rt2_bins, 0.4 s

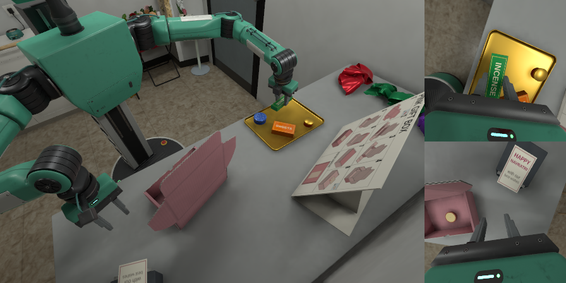R 584 -301 181, 18 0 -98, -2 -100 -1, 41. L 669 463 76, 4 21 -98, 99 -15 1, 34. Base. Camera 933 -253 695, -46 44 -77, 77 63 -9

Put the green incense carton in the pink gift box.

0 128 128 128 128 128 128 161 115 50 141 128 129 47 186 128 128 128
